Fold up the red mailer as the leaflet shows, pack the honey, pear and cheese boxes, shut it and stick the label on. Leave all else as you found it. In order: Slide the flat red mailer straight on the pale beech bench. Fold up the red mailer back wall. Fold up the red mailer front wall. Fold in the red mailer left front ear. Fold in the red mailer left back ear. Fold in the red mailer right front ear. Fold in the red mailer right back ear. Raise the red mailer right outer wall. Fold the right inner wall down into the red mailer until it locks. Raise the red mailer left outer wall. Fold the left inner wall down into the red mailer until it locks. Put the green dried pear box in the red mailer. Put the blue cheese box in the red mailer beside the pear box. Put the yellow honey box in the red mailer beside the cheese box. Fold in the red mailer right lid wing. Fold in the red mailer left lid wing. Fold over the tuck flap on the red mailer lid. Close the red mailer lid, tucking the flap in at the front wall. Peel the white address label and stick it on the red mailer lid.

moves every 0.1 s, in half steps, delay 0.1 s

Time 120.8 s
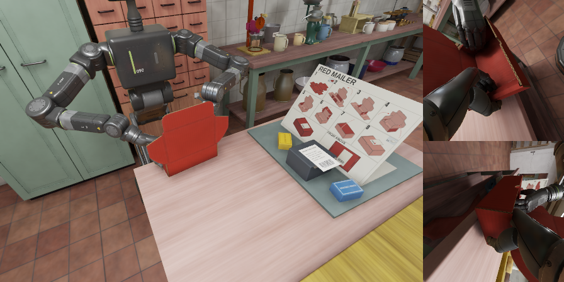C538 R450647401539569439581506559004t517536623i520555624m504554624r488556620l473555609e338603429 L492646427527596500576479561025t516475623i521437623m504433624r488428621l473431609e530596509

L513516491500522498500t499479494i500507499r500502500l500503500
L514516495t497477494i500509498m500503500l500503500
L516516497502504498500t496476493i499510498m500503500r500502500
L518516497t499475492r500502500
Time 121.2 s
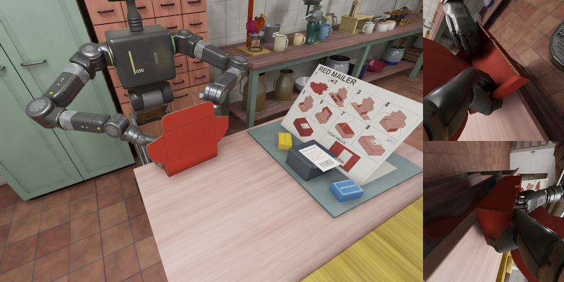C538 R450647401539569439581506559004t517536623i520555624m504554624r488556620l473555609e339603429 L492646426527596496584479551024t519474624i521435624m504435624r488430621l473434609e530595508

L518518499502500498500t499474491i499511497m500504499r500502500
L520518499
Lt499473490i500513496m500505498r500502500
hold
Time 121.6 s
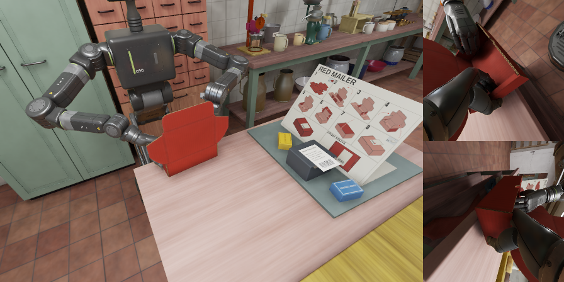C538 R450647401539569439581506559004t517536623i520555624m504554624r488556620l473555609e339603429 L493646426526596495584479550023t520472623i521434624m504434624r488432621l473435609e530595509

L518518499
L518512499r500502500
L518508499
L516502497
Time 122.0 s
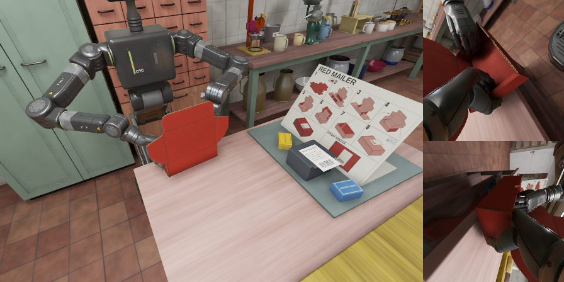C538 R450647401539569439581506559004t517536623i520555624m504554624r488556620l473555609e339603429 L493646426526596495584480550023t520471623i521433625m504432624r488435621l473435609e531595509

L516496497t498476491i499516496m501508498r500502500
L512492499
L510492501
Li499517495m500510497r500503499
